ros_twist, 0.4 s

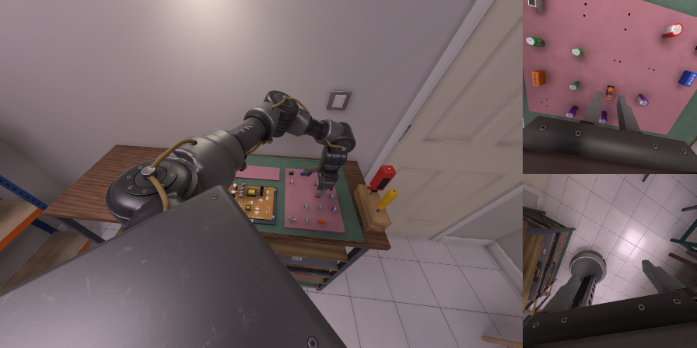R 451 -445 385, 0 0 -100, 0 -100 0, 110. L 596 305 61, 1 0 -100, 67 74 0, 27. Base. Head 54 47. Camera 97 64 687, 40 56 -73, 81 -59 0

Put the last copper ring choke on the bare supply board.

right_twist: {linear: {x: 0.000, y: 0.000, z: 0.000}, angular: {x: 0.00, y: 0.00, z: 0.00}}
right_gripper: {position: 0.110}
left_twist: {linear: {x: -0.001, y: 0.002, z: -0.044}, angular: {x: 0.00, y: 0.00, z: 0.00}}
left_gripper: {position: 0.027}
cmd_vel: {linear: {x: 0.000, y: 0.000}, angular: {z: 0.000}}
head: {pan: 0.00, tilt: 0.00}
